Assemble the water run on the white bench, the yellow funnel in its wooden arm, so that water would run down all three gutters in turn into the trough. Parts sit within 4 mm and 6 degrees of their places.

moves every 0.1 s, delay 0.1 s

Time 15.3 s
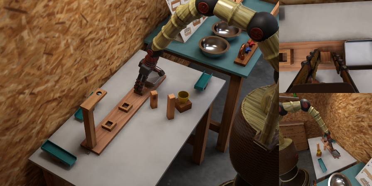C543 R501842634476596514552500585042e570691588

R509469494500506501500
R512468489500511501500
R513472484501515501500
R515479478501517501500
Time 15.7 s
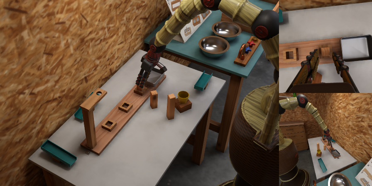C543 R504830631476595518561501579048e575679582

R515485473501518501500
R516487472501518500500
R518489471501518500500
R518491471501518501500
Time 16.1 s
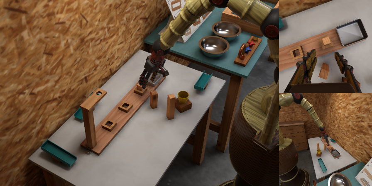C543 R511825620481595525580500560058e580673570

R518495471501518501500
R517496472501517500500
R514497477501514500500
R510498484501510500500
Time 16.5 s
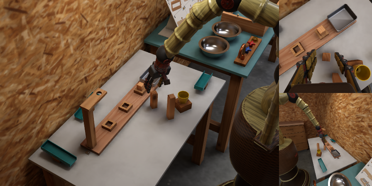C543 R518823607486594531592500539058e584672560

R506499492500505500500
hold
hold
R500508503
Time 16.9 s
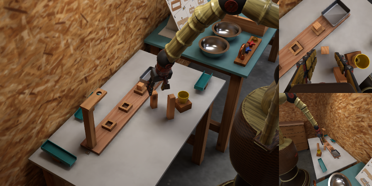C543 R519823604489594533595500532058e585672559

R499518506
R498524508
R497524509499499500460
R498521508499499500460
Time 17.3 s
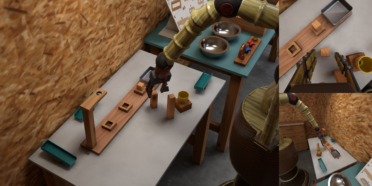C543 R518831607489594532595500532058e580680563

R499515506500500500460
R501507502
R501501500501500501460
R501498500500500501460
